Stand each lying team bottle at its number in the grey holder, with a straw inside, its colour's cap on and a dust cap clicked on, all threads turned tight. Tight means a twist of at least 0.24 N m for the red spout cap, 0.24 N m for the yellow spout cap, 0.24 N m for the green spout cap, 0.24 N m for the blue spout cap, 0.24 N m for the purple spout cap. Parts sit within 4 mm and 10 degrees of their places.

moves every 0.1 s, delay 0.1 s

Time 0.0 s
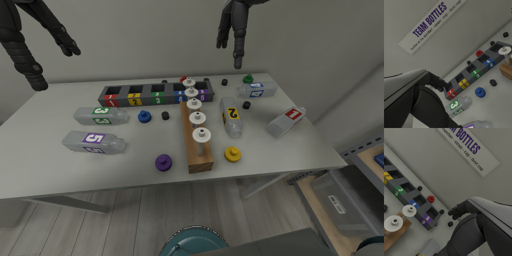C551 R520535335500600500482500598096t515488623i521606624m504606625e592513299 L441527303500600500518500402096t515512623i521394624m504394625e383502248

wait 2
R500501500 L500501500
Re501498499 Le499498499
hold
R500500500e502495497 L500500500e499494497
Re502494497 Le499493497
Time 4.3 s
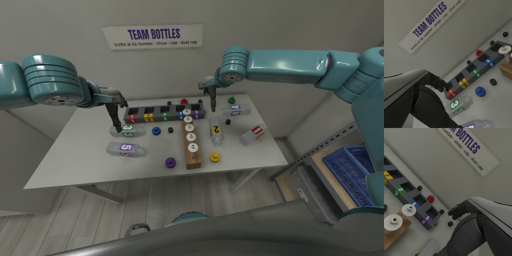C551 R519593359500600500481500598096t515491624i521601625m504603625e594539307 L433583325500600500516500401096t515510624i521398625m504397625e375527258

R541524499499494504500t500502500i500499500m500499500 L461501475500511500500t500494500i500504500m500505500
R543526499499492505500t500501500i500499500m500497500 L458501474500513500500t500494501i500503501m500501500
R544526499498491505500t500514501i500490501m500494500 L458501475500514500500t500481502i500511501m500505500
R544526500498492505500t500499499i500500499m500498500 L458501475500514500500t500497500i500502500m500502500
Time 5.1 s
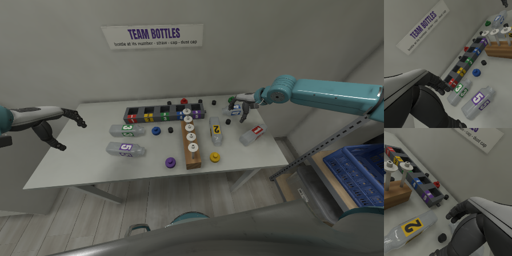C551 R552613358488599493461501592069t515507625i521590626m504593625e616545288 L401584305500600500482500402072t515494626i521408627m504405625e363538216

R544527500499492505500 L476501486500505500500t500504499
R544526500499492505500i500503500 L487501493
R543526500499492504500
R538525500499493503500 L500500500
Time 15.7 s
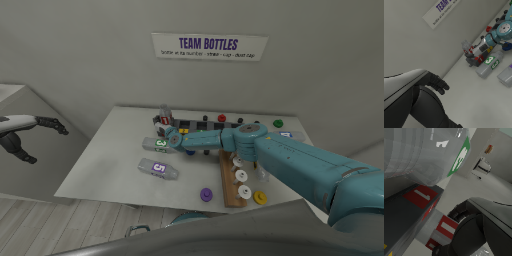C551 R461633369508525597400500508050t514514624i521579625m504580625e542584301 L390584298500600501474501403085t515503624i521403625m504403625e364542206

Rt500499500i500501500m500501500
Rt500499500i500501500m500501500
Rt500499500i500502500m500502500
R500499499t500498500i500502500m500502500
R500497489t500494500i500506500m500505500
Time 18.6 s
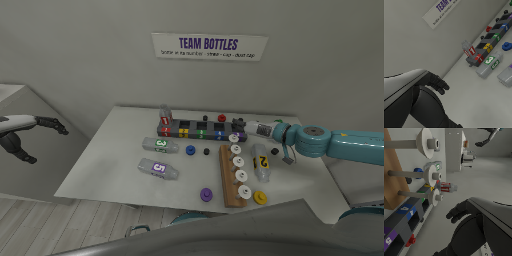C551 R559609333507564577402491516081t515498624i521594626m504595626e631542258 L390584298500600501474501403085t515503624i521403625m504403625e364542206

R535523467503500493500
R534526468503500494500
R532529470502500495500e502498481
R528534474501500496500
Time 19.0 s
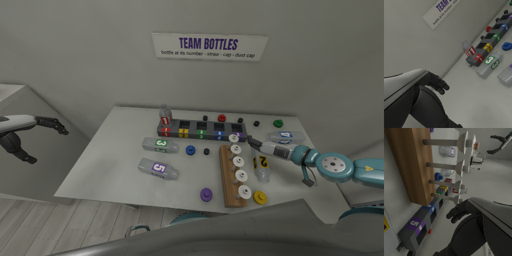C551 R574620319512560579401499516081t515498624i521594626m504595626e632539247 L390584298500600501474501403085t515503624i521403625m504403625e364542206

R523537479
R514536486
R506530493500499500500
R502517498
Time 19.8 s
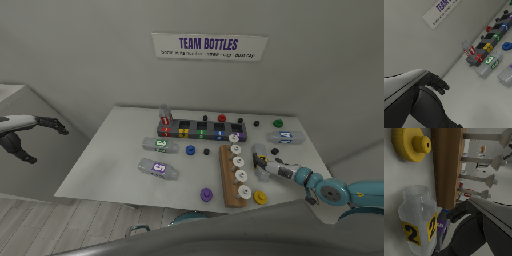C551 R581636312512559580401500515081t515498624i521594626m504595626e631544254 L390584298500600501474501403085t515503624i521403625m504403625e364542206

R500520501t500505500i500496500m500496500
R500524501i500496500m500496500
R500523500t500505500i500496500m500495500
R499519500t499505500i500496500m500495500
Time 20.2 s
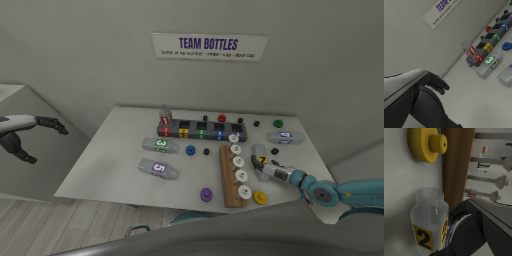C551 R581646313512559580401500515072t516503624i521590626m504590626e629550262 L390584298500600500474501403085t515503624i521403625m504403625e364542206

R499514500i500496500m500495500
R500508500t500504500i500496500m500495500e498507502
Rt500504500i500496500m500495500
Rt500504500i500496500m500495500
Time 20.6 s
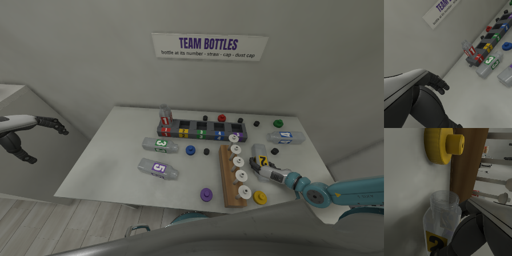C551 R580650313512559580401500515061t515509624i521585626m504584626e628554264 L390584298500600501474501403085t515503624i521403625m504403625e364542206

Rt500504500i500496500m500495500
Rt500504500i500495500m500494500
Rt500504500i500495500m500494500
Rt500499500i500495500m500500499
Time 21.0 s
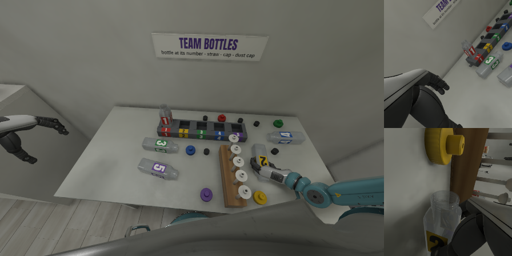C551 R580650313512559580401500515053t515511625i521580626m504579626e628554264 L390584298500600500474501403085t515503624i521403625m504403625e364542206

Rt500501500i500499500m500499499
R500498500t500511499i500495499m500496499
R500490500t501521497i500490498m500493498
R500480501t502526496i500486498m500491498
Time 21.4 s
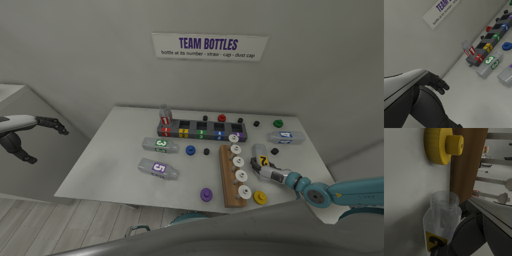C551 R581648313513559580401500515051t515512624i521578625m504579625e628552263 L390584298500600500474501403085t515503624i521403625m504403625e364542206

R499467501500501501500
R497459502499501502500t501525496i499484498m501489498
R498471501499501502500i499484497
hold
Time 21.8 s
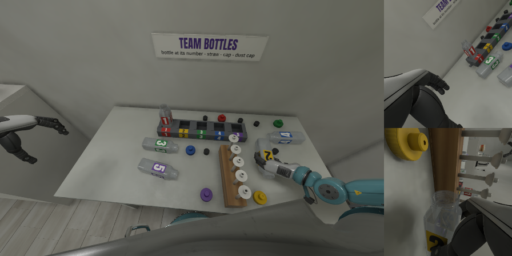C551 R580634313513560579401499517050t516513624i521578625m504578625e631543254 L390584298500600501474501403085t515503624i521403625m504403625e364542206

hold
hold
hold
hold
hold
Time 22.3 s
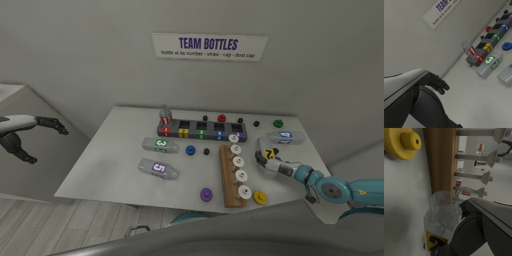C551 R580634313513560579401498517050t515512624i521577625m504578625e631543254 L390584298500600501474501403085t515503624i521403625m504403625e364542206

hold
hold
R495478503497502505500
R490457508493505510500
R486453511491507512500
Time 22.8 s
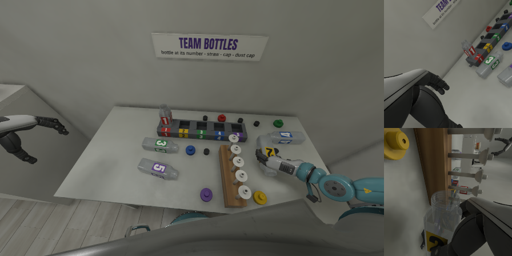C551 R578625315511565575402492521050t515512624i521577625m504578625e632538248 L390584298500600500474501403085t515503624i521403625m504403625e364542206

R483459514491508513500
R479465518491509514500
R475470520491509514500
R472476521491509513500
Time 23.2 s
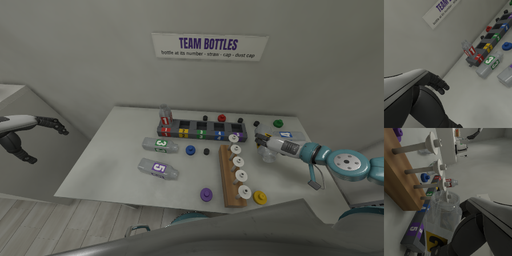C551 R569610321506577564409478535050t515512624i521577625m504578625e632533246 L390584298500600500474501403085t515503624i521403625m504403625e364542206

R470481523491509513500
R468485524491510514500
R468487524491510514500
R468488523491510513500
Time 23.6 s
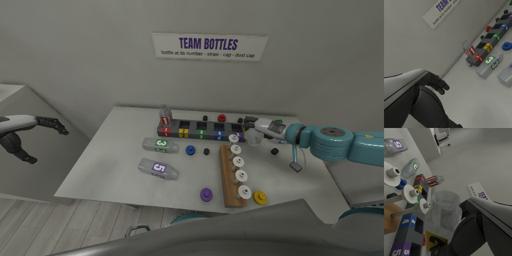C551 R555604331498585553421467551050t515512624i521577625m504578625e631539258 L390584298500600500474501403085t515503624i521403625m504403625e364542206

R468489523491510513500
R467490523491510513500
R467490522491511513500
R467490521490511513500
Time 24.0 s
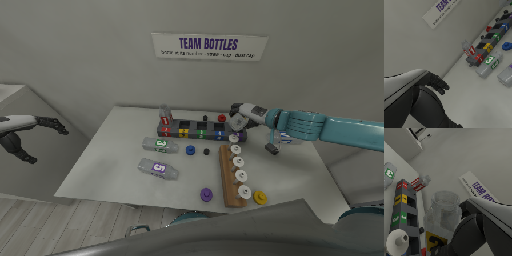C551 R541599340489590541437462567050t515512624i521577625m504578625e625551271 L390584298500600500474501403085t515503624i521403625m504403625e364542206

R468491521490510512500e479520533
R468491520491510512500e476516533
R468491520491511512500
R468492519490511512500
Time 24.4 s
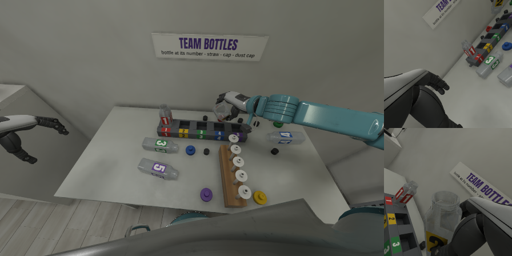C551 R526596349478593530455463582050t515512624i521577625m504578625e615559285 L390584298500600500474501403085t515503624i521403625m504403625e364542206

R468492519490511511500
R468493519490511511500
R468494518490510512500
R468496518490510511500
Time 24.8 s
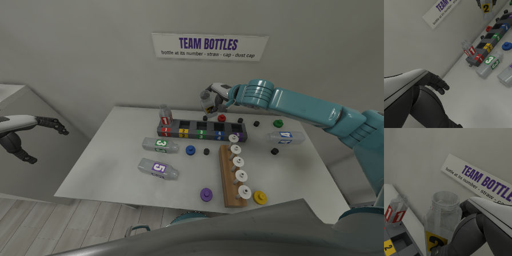C551 R512593356466592519475471593050t515512624i521577625m504578625e602565297 L390584298500600500474501403085t515503624i521403625m504403625e364542206

R468499518490510511500
R468505517490510511500
R470510517490510511500e469510513
R473518516489510511500
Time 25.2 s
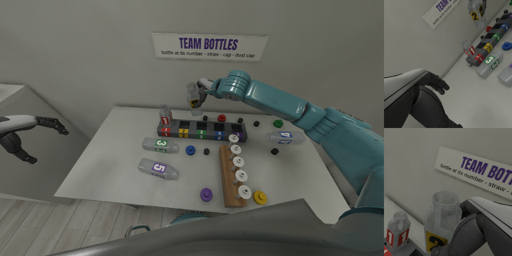C551 R497594363454588511493484599050t515512624i521577625m504578625e588570304 L390584298500600500474501403085t515503624i521403625m504403625e364542206

R475527515489510511500
R480539512491508510500
R486546508493506508500
R493543504496504504500
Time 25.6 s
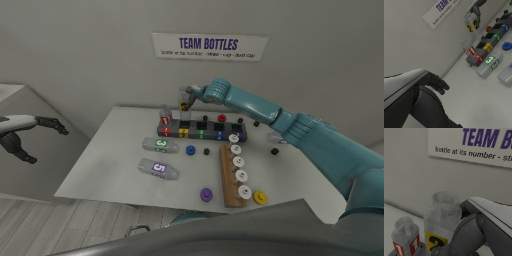C551 R488610368442582504506499600050t515512624i521577625m504578625e577579303 L390584298500600500474501403085t515503624i521403625m504403625e364542206

R498532501
R500517500
R501506500
hold
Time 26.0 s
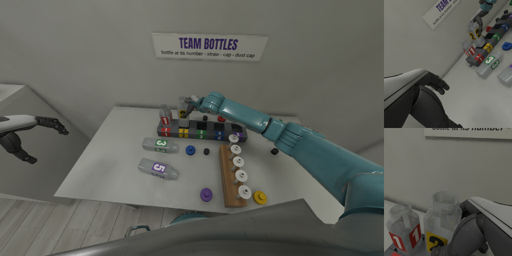C551 R487618369442581505508500600050t515512624i521577625m504578625e575583301 L390584298500600501474501403085t515503624i521403625m504403625e364542206

R500500500
hold
R500501500
R500503501500500499500e499496503
R499507501e498498502
R500510501
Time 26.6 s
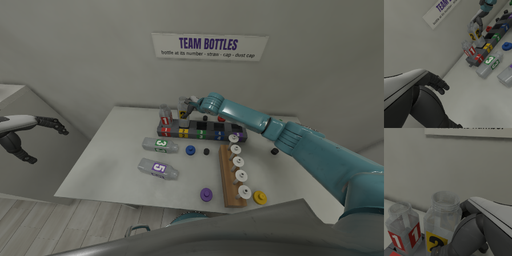C551 R487620369443582505508500600050t515512624i521577625m504578625e575582302 L390584298500600501474501403085t515503624i521403625m504403625e364542206

R500516500
R500518500
R500520500
R500520500
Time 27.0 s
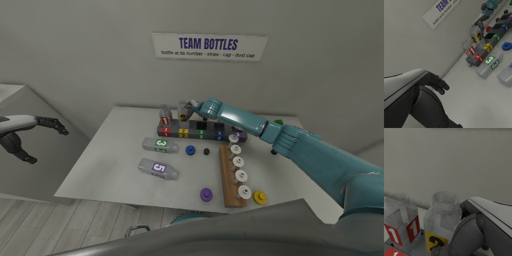C551 R487628369443582505508500600050t515512624i521577625m504578625e573585300 L390584298500600500474501403085t515503624i521403625m504403625e364542206

R500517500
R500512500
R500505500
R500501500
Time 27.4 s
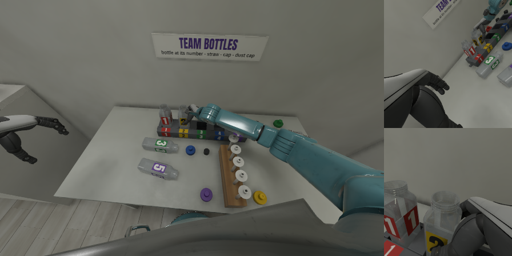C551 R487633369442582505508500600050t515512624i521577625m504578625e572587299 L390584298500600501474501403085t515503624i521403625m504403625e364542206

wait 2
R500500500t501513499i500493499m500495499
R500499500t500499500i500499500m500499500
Ri500501500m500501500
Rt500499500i500502500m500502500
Rt500499500i500502500m500503500
R501497500t500498500i500503500m500503500
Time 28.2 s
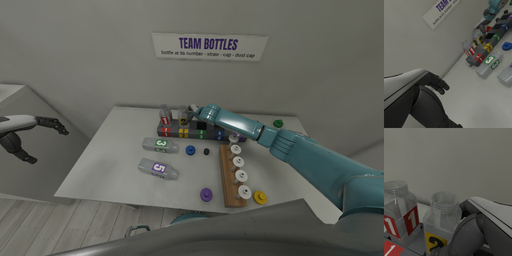C551 R487633369443582505508500600055t515509625i521579625m504580625e572587299 L390584298500600500474501403085t515503624i521403625m504403625e364542206

R508487499t500494500i500508500m500508500
R515475499500499499500t500497500i500507500
R518464498501496498500e525479507
R517458497502492497500m500501500
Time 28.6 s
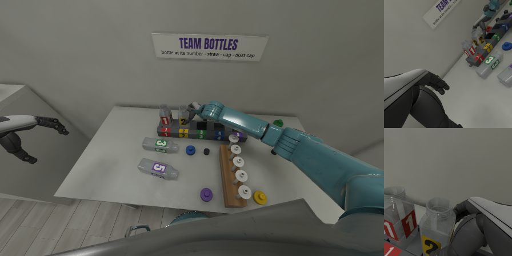C551 R491625369443582504507499600066t515506625i521587625m504587626e579582300 L390584298500600501474501403085t515503624i521403625m504403625e364542206

R516461496503487495500
R514466496504484493500
R514471494505483493500
R514474492505483493500
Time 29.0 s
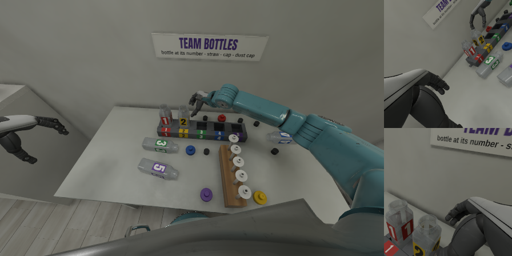C551 R498609367450587499487494599066t515506625i521587625m504587625e588571303 L390584298500600501474501403085t515503624i521403625m504403625e364542206

R516476490504483493500
R518479487504484492500
R519485483505484492500
R520491480505483493500
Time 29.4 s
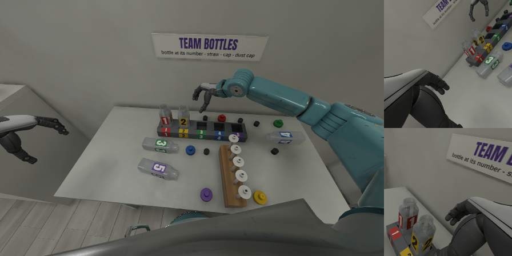C551 R506600361461592494463490592066t515506625i521587625m504587626e597563302 L390584298500600501474501403085t515503624i521403625m504403625e364542206

R520497478504483493500
R519501477504483493500
R519502477504483493500
R520502477504483492500
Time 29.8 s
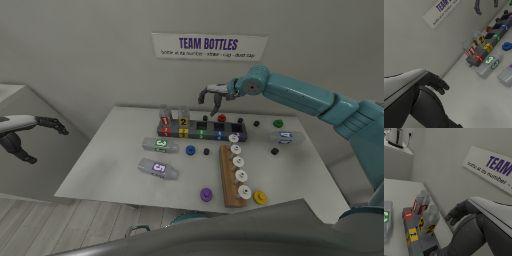C551 R515599352472596492440489579066t515506625i521587625m504587626e605559296 L390584298500600501474501403085t515503624i521403625m504403625e364542206

R520503477504483492500
R520503477505483493500
R520503476504483493500
R521502476504484492500
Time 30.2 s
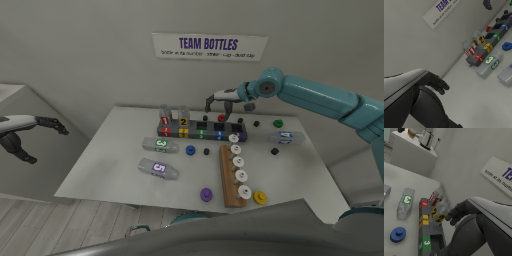C551 R523600343483598494423491563066t515506625i521587625m504587626e611557292 L390584298500600501474501403085t515503624i521403625m504403625e364542206

R521503477504484492500
R521503476504484493500
R523504474504486494500
R524506475503490496500
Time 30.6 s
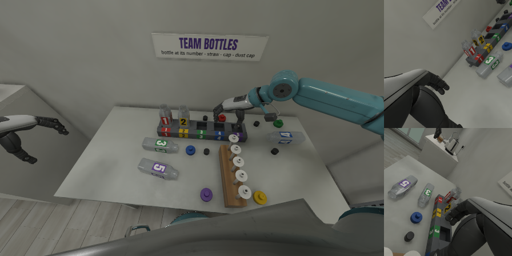C551 R534601332497600499408497540066t515506625i521587625m504587626e619552283 L390584298500600501474501403085t515503624i521403625m504403625e364542206

R518508481501495498500
R510510489
R504507496
hold
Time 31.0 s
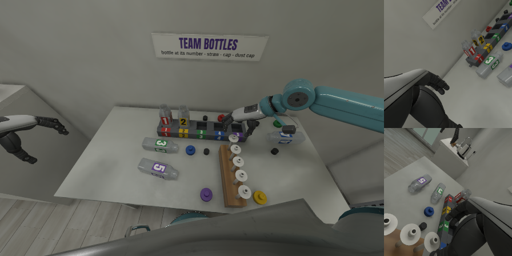C551 R541605325499600500406499533066t515506625i521587625m504587626e623551277 L390584298500600501474501403085t515503624i521403625m504403625e364542206

hold
hold
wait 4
R500507501500500499500t500505500i500495500m500495500
R500515501500499499500
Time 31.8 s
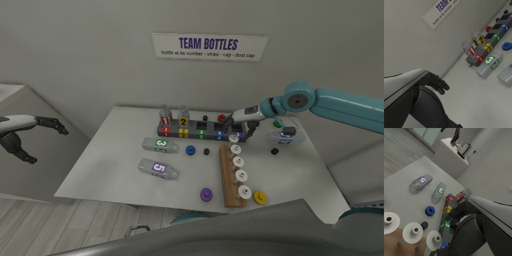C551 R541605325499600500406499534066t515506625i521587625m504587626e623551277 L390584298500600501474501403085t515503624i521403625m504403625e364542206

R500517501i500495500m500495500
R500514500t500504500i500495500m500495500
R500508500t500504500i500495500m500495500
Rt500504500i500495500m500495500
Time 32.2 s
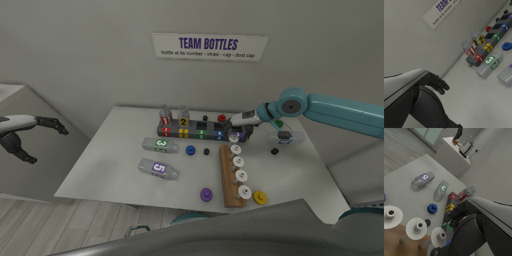C551 R541611325500600500406500533055t515511625i521581625m504581626e622553278 L390584298500600500474501403085t515503624i521403625m504403625e364542206

Rt500504500i500495500m500495500
Rt500504500i500495500m500494500
Rt500504500i500495500m500494500
Rt500504500i500495500m500494500
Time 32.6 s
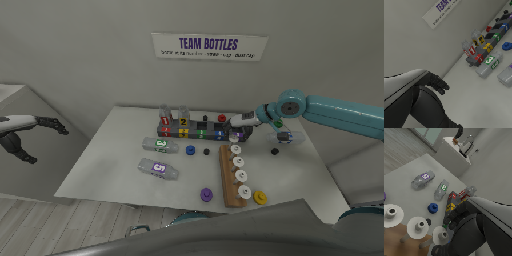C551 R541612325500600500406500533044t516516625i521575625m504575626e622553278 L390584298500600501474501403085t515503624i521403625m504403625e364542206

Rt500505500i500495500m500494500
Rt500505500i500495500m500494500
Rt499505500i500495500m500494500
Rt499505500i500495500m500494500
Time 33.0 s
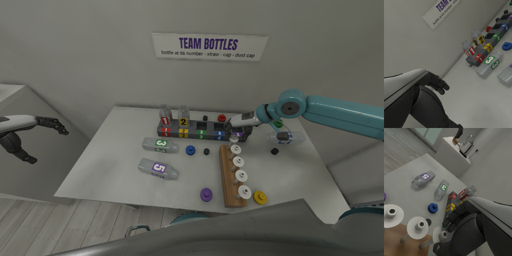C551 R541612325500600500406500533032t516521625i521568625m504567626e622553278 L390584298500600501474501403085t515503624i521403625m504403625e364542206

Rt500505500i500495500m500494500
Rt500506500i500495500m500494500
Rt500506500i500495500m500494500
Rt500506500i500494500m500494500
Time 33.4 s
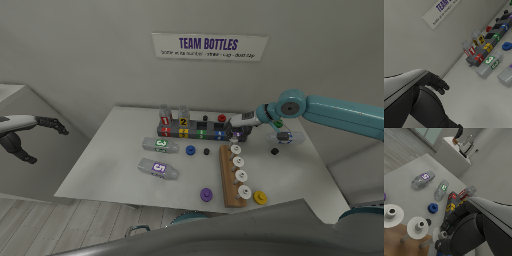C551 R541612325500600500406500533017t515528625i521562626m504559626e622553278 L390584298500600501474501403085t515503624i521403625m504403625e364542206

Rt500506500i500494500m500494500
Rt500506500i500494500m500494500
Rt500501499i500494499m500499499
Rt500505498i500497498m500498498
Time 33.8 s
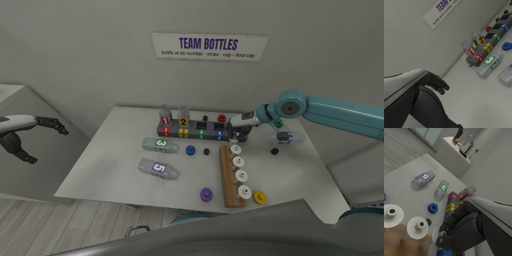C551 R541612325500600500406500533007t515532625i521556626m504553627e622553278 L390584298500600501474501403085t515503624i521403625m504403625e364542206

Rt501511497i499495498m500497498
Rt501515496i499494497m500496498
R500499500t501511497i499495498m500497499
R500491500i500493497e501493501
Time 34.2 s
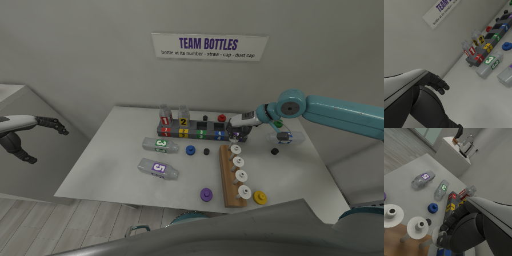C551 R541612325500600500406500533005t515534624i521556626m504553625e622553278 L390584298500600501474501403085t515503624i521403625m504403625e364542206

R500480500
R500468500m500496498
R499458500
R496452503
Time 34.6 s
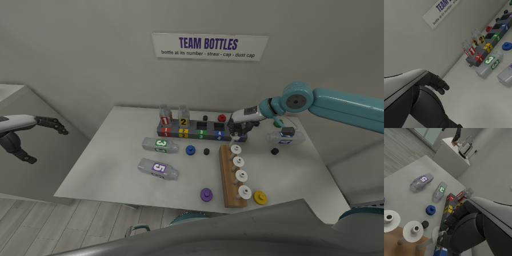C551 R541601325500600500406500533005t515534624i522556625m504552625e623548278 L390584298500600501474501403085t515503624i521403625m504403625e364542206

R493454506500501500500
R494472505
R498491502
hold
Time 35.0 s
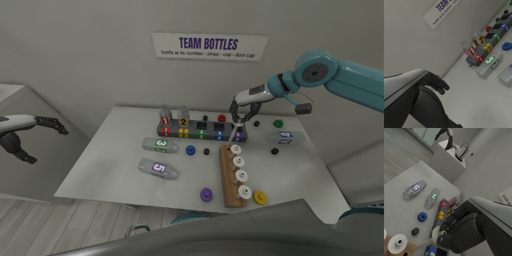C551 R539586327500600500406500534005t515534624i522556625m504552625e621546281 L390584298500600500474501403085t515503624i521403625m504403625e364542206

R500500500
R498497502
R489484510501504502500
R479471519502508504500
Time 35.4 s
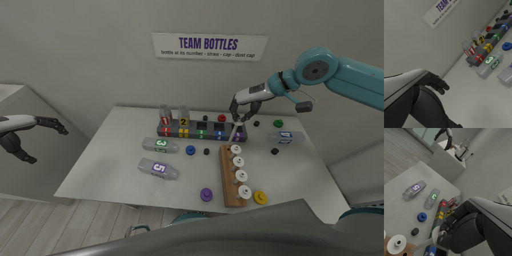C551 R539585327500600500406500534005t515534624i522556625m504552625e621546281 L390584298500600501474501403085t515503624i521403625m504403625e364542206

R472467525502510505500
R468470528503510504500
R466475529503511503500
R464477529502511502500e469491531
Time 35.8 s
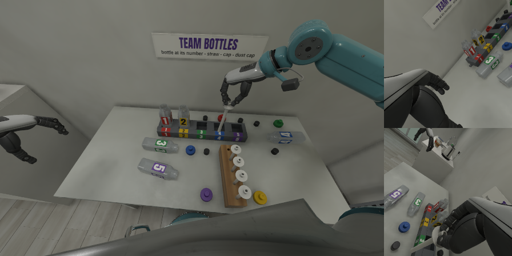C551 R525571339494600504412493547005t515534624i522556625m504552625e609545296 L390584298500600500474501403085t515503624i521403625m504403625e364542206

R463478529501511501500t501511496i499492497
R462479529501511501500t501512496i498491497
R461482529501512500500t501513496i498490496m501496498
R460483529500512499500
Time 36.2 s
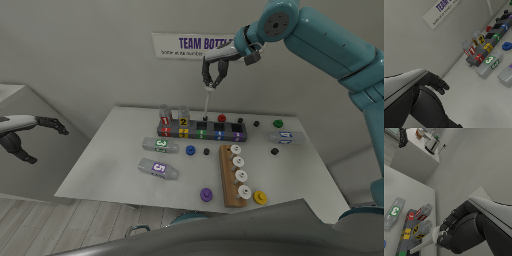C551 R511563350493600506420491560004t515534624i522556625m504552625e597542306 L390584298500600500474501403085t515503624i521403625m504403625e364542206

R459485528499511498500
R459489528499510497500
R463497525499508497500
R471506521499505498500
